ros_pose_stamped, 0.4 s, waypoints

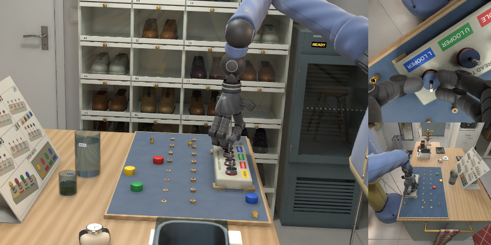R 528 -255 55, -1 0 -100, 55 84 -1, 18, tips 0 -21 158, 15 20 159, -15 20 160. Camera 563 1376 610, 6 -96 -29, -100 -8 4
pose: {position: {x: 0.5283, y: -0.2553, z: 0.0545}, orientation: {x: -0.284, y: -0.959, z: 0.003, w: 0.002}}
gripper: {position: 0.0185}
thumb: {thumb_x: 0.0000, thumb_y: -0.0211, thumb_z: 0.1579}
index: {index_x: 0.0152, index_y: 0.0198, index_z: 0.1594}
middle: {middle_x: -0.0152, middle_y: 0.0200, middle_z: 0.1596}

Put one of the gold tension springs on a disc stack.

pose: {position: {x: 0.5275, y: -0.2547, z: 0.0565}, orientation: {x: -0.284, y: -0.959, z: 0.003, w: 0.001}}
gripper: {position: 0.0283}
thumb: {thumb_x: 0.0000, thumb_y: -0.0260, thumb_z: 0.1579}
index: {index_x: 0.0152, index_y: 0.0245, index_z: 0.1603}
middle: {middle_x: -0.0152, middle_y: 0.0250, middle_z: 0.1596}
